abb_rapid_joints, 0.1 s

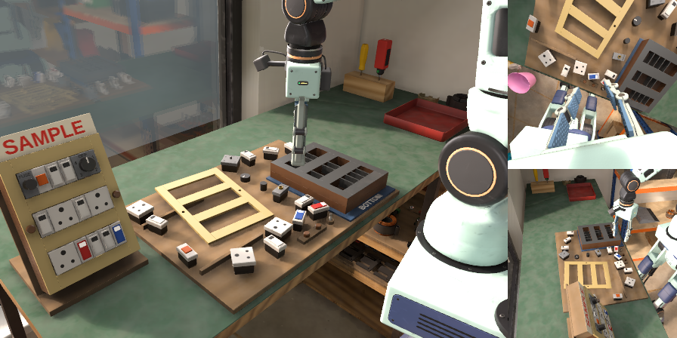R joints 19 2 10 125 -1 54 -37, 371 -57 210, -1 -1 -100, 48 -88 1, 55. Torso joints 385. Base. Camera -5 668 611, 48 -73 -49, -83 -56 2
MoveAbsJ [18.8,1.7,10.1,124.5,-1.3,54.1,-36.7], vmax, fine, tool0;
g_MoveTo 54.7;
Set_torso [385.3];
Set_base [0.0,0.0,0.0];

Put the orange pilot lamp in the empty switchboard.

MoveAbsJ [14.3,7.0,13.9,122.6,-2.2,50.8,-37.7], vmax, fine, tool0;
Set_base [-0.1,-0.1,0.0];
